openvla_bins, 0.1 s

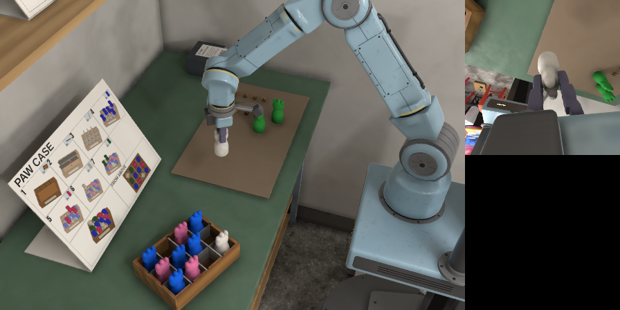R -27 -47 1344, -1 73 69, -28 -66 70, 23. Base. Camera 1866, 1 -73 -68

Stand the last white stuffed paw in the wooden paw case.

120 140 115 127 122 122 67 128 128 128
